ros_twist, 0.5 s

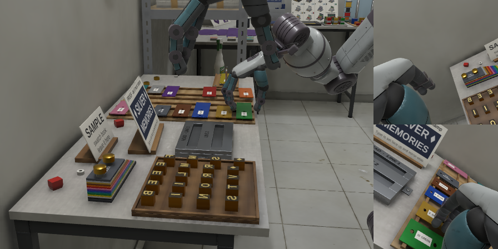R 552 -126 41, 3 1 -100, 100 4 3, 51, tips 21 22 153, 30 94 155, 6 94 154. L 580 469 291, 0 0 -100, -98 -20 0, 119, tips 22 14 152, 30 -130 154, 6 -130 154. Base. Camera 545 1114 415, 14 -93 -34, -99 -15 0

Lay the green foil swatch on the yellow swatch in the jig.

right_twist: {linear: {x: 0.009, y: 0.000, z: -0.018}, angular: {x: 0.00, y: 0.00, z: 0.00}}
right_gripper: {position: 0.051}
right_thumb: {thumb_x: 0.000, thumb_y: 0.000, thumb_z: 0.000}
right_index: {index_x: 0.000, index_y: 0.000, index_z: 0.000}
right_middle: {middle_x: 0.000, middle_y: 0.000, middle_z: 0.000}
left_twist: {linear: {x: 0.000, y: 0.000, z: 0.000}, angular: {x: 0.00, y: 0.00, z: 0.00}}
left_gripper: {position: 0.119}
left_thumb: {thumb_x: 0.000, thumb_y: 0.000, thumb_z: 0.000}
left_index: {index_x: 0.000, index_y: 0.000, index_z: 0.000}
left_middle: {middle_x: 0.000, middle_y: 0.000, middle_z: 0.000}
cmd_vel: {linear: {x: 0.000, y: 0.000}, angular: {z: 0.000}}
